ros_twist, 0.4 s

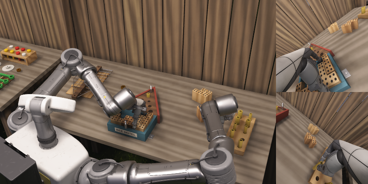R 693 -385 119, 0 0 -100, 95 30 0, 1, tips 16 37 134, 17 60 135, 7 49 68, -11 46 60. L 543 -31 80, 0 0 -100, -96 -28 0, 66, tips 10 4 134, 17 -107 136, 7 -48 69, -11 -46 61. Base. Camera -431 -839 1188, 62 51 -60, 61 -79 -4

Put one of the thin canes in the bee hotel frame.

right_twist: {linear: {x: 0.002, y: 0.243, z: 0.019}, angular: {x: 0.00, y: 0.00, z: 0.00}}
right_gripper: {position: 0.000}
right_thumb: {thumb_x: 0.000, thumb_y: 0.000, thumb_z: 0.000}
right_index: {index_x: 0.000, index_y: 0.000, index_z: 0.000}
right_middle: {middle_x: 0.000, middle_y: 0.000, middle_z: 0.000}
right_ring: {ring_x: 0.000, ring_y: 0.000, ring_z: 0.000}
left_twist: {linear: {x: 0.020, y: 0.119, z: 0.147}, angular: {x: 0.00, y: 0.00, z: 0.22}}
left_gripper: {position: 0.066}
left_thumb: {thumb_x: 0.000, thumb_y: 0.000, thumb_z: 0.000}
left_index: {index_x: 0.000, index_y: 0.002, index_z: 0.000}
left_middle: {middle_x: 0.000, middle_y: 0.001, middle_z: 0.014}
left_ring: {ring_x: 0.000, ring_y: 0.002, ring_z: 0.012}
cmd_vel: {linear: {x: 0.000, y: 0.000}, angular: {z: 0.000}}
